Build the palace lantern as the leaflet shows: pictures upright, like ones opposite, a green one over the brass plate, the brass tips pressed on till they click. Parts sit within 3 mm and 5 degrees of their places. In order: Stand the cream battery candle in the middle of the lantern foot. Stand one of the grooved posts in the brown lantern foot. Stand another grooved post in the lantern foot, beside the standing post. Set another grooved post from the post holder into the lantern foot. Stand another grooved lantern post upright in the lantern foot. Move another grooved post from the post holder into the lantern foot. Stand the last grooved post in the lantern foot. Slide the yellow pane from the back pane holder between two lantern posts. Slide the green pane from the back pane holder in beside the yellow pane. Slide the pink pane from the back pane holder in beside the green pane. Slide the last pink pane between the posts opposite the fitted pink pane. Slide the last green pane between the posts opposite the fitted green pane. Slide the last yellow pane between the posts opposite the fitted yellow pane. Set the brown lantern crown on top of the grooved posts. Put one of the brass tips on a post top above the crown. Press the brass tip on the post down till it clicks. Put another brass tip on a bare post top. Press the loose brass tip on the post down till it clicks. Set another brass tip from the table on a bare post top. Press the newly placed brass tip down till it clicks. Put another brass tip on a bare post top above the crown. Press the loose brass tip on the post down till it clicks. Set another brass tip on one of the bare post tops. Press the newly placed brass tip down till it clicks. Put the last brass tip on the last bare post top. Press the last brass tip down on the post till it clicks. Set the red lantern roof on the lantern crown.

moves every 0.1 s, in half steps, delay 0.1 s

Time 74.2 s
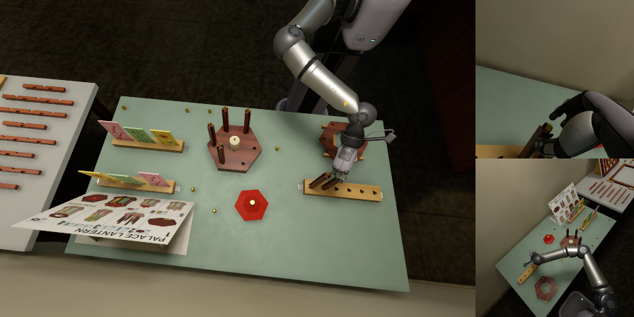C569 R590669302530593478441500419018t513518605i513559606m505537562r492534555e541619388

R501524502t500505500i500492500
Rt500505500i501492500
Rt500501500i500496499
Rt500505499i501493498
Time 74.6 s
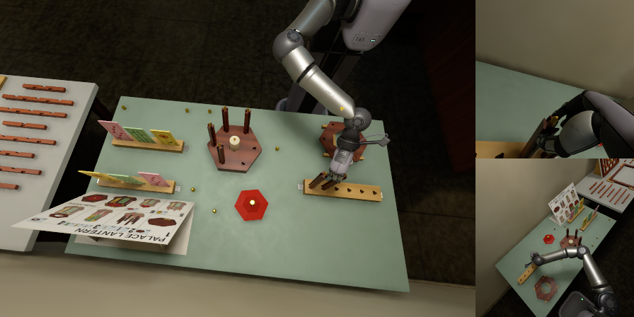C569 R590673302530593478441500419011t513521605i513552607m505537562r492534555e541621388

Rt501510497i502490496m500500497r500500498
Rt501514496i502488495
Ri502488496r500500497
R503496501t501512497m500500497
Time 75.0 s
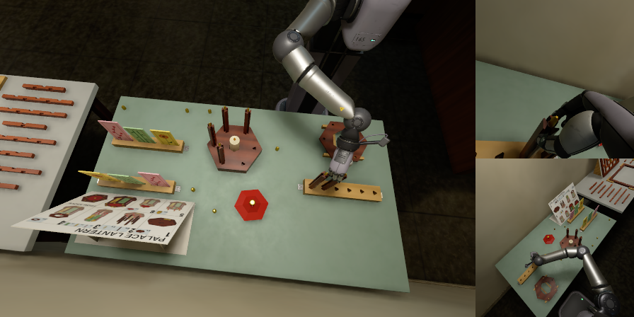C569 R590673302530593478441500419010t513522604i513551606m505537560r492534553e541621388

R504484502r500500498
R504468502m500500497r500500498
R504450502
R504440510m500500498r500500498
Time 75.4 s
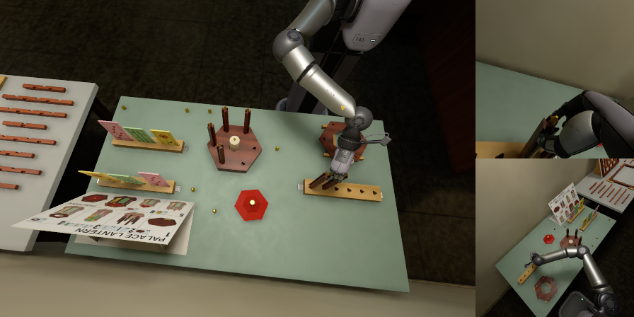C569 R590670302530593478441500419010t513522604i514551606m505537556r492534551e540619388

R504446540
R496458569m500500498r500501498
R460472575e436492560
R414482562m500500498r500501498e425500576
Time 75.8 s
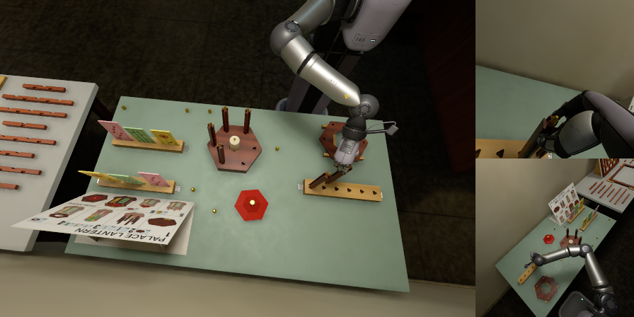C569 R589663310530593478441500419010t513522604i514551606m505537554r492535549e535615392

R377486545e423506587
R361488534e429506590
R356488530e436508593
R355488529m500501499r500501499
